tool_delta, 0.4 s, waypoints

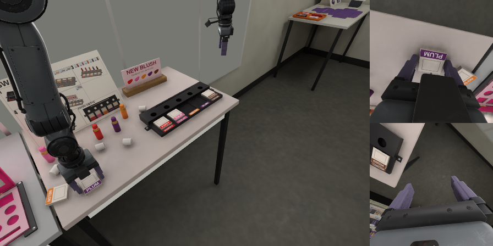R 193 418 1064, 0 100 0, 3 0 100, 94. L -355 582 353, 0 100 0, -72 0 -69, 70. Base. Camera 598, -3 67 74, 100 4 0

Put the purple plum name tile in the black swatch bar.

R500500500 L500500500500500500479 B500500500
